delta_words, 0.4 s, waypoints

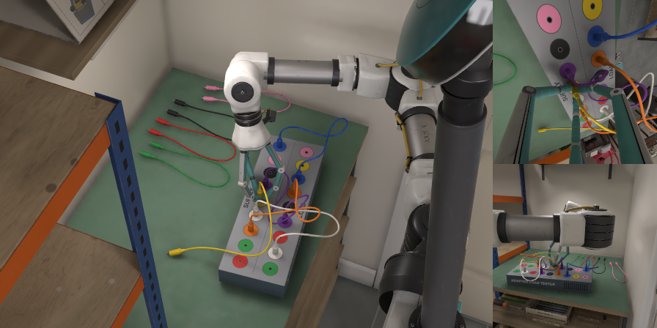R 23 1409 996, 13 94 -32, 42 -34 -84, 10, tips 0 -12 197, 8 8 197, -7 8 197. Base. Camera 1486, -1 79 61, 100 1 0

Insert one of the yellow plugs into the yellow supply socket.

R right 2 up 15 near 3 tipaway 16 tipleft 7 open 3t500498500i501501500m499500500 B500500500
